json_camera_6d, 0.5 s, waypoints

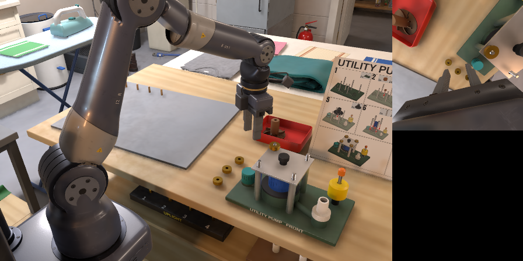R 150 0 968, 4 85 52, 36 48 -80, 40. Base. Camera 651, -4 -85 -53
{"arm": {"position": [0.150, 0.000, 0.968], "rotation": [0.933, -0.220, 0.284, 0.357, 0.478, -0.802], "gripper": 0.040}, "base": [0.000, 0.000, 0.000]}

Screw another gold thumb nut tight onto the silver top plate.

{"arm": {"position": [0.128, 0.038, 1.030], "rotation": [0.203, -0.523, 0.828, 0.978, 0.071, -0.196], "gripper": 0.040}, "base": [0.000, 0.000, 0.000]}
